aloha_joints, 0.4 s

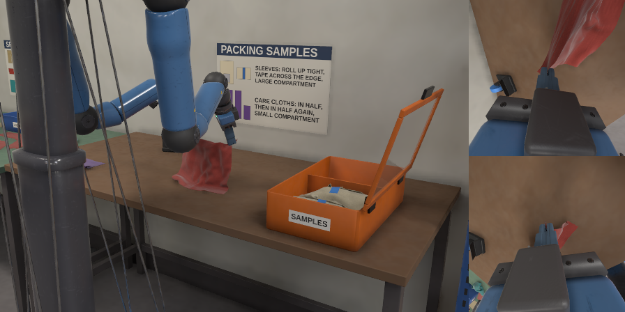R joints -18 5 110 -7 -93 60, 524 -104 175, 40 -1 -92, -64 -72 -27, 3. L joints -18 5 110 -7 -91 -74, 526 103 170, 41 0 -91, -91 0 -41, 2. Torso joints 792. Base. Camera -800 -984 560, 81 53 -27, 55 -84 0
[-0.309, 0.081, 1.912, -0.125, -1.587, -1.293, 0.03, -0.308, 0.089, 1.922, -0.126, -1.621, 1.043, 0.03, 0.792, 0.000, 0.000, 0.000]

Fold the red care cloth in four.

[-0.271, 0.188, 1.641, -0.103, -1.462, -1.303, 0.00, -0.270, 0.194, 1.644, -0.105, -1.482, 1.027, 0.01, 0.792, 0.000, 0.000, 0.000]
